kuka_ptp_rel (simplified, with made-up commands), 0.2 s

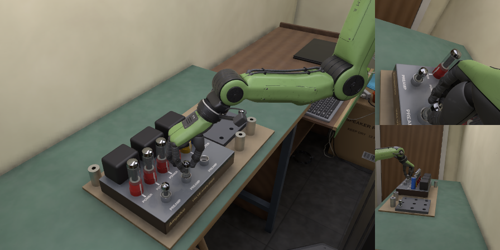R joints 5 -2 93 -60 -2, 521 -136 119, 2 2 -100, 100 3 2, 12, tips 15 31 124, 25 57 126, 6 59 125, -10 43 56. Torso joints 912. Base. Camera 635 435 653, -17 -80 -58, -98 21 -1

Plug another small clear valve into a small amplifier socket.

PTP_REL {A1 -0.17, A2 -0.03, A3 -1.05, A4 1.23, A5 -0.01}
GRIP(0.0)
